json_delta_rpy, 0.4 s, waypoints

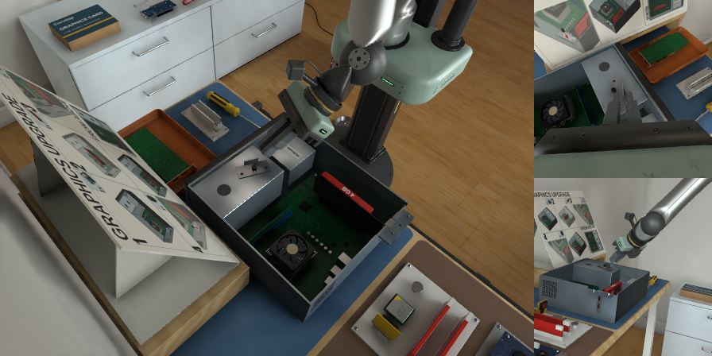R 605 128 131, 64 -29 -71, -42 -91 0, 9. Camera 961 449 693, -44 -39 -81, -71 70 5

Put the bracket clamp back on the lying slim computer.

{"arm": {"position": {"x": 10.5, "y": -4.7, "z": -21.2}, "rotation": {"roll": 0.0, "pitch": 0.0, "yaw": -0.2}, "grip": 0.09}}
